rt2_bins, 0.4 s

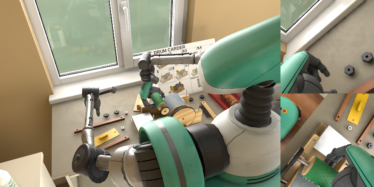R 503 32 1014, 1 -66 -75, 1 75 -66, 48, tips 15 16 124, 24 79 125, 6 79 125, -10 43 56, -22 41 51. L 643 316 924, 0 1 -100, -100 -1 0, 17, tips 15 -24 125, 15 -70 125, 6 -43 74, -10 -40 66, -22 -39 60. Base. Camera -248 333 1655, 77 -22 -59, -31 -95 -5

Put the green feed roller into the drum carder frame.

0 128 128 111 128 129 128 165 128 128 128 128 128 128 128 128 128 128 128 128 128 128 128 128 128 128 128 128 128 208 128 128 128 128 128 128 128 128 128 128 128 128 128 128 128 128 128 128
